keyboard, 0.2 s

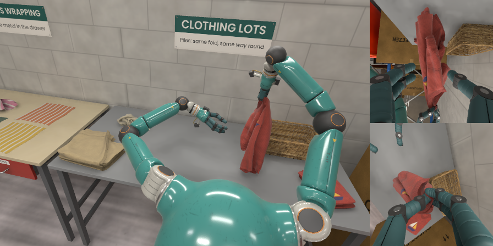R 372 399 908, 12 90 42, 45 -43 78, 0, tips 0 -7 144, 12 -4 143, -12 5 147. L 218 563 915, 90 38 -20, 22 1 98, 60, tips 0 39 145, 12 -38 147, -12 -38 147. Base. Camera 828, 2 52 85, 100 -4 0

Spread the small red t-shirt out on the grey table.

R> r7 q5 l2 L> d3 r3 s1 l2 x1
